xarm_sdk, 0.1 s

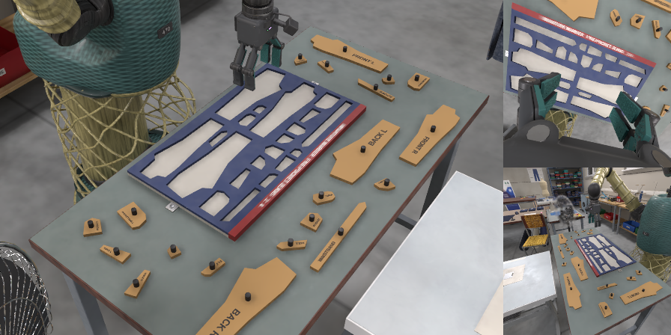R 626 -167 239, 0 0 -100, 0 -100 0, 94. Base. Camera 1214 -1047 996, -40 58 -71, 83 56 -1
arm.set_servo_cartesian([625.6, -167.4, 239.1, 179.8, -0.2, 0.1])
arm.set_gripper_position(712)
base.move(0.0, 0.0, 0.0)

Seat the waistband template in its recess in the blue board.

arm.set_servo_cartesian([660.8, -180.2, 218.9, 179.9, -0.2, 0.1])
arm.set_gripper_position(411)
base.move(0.1, 0.0, 0.0)
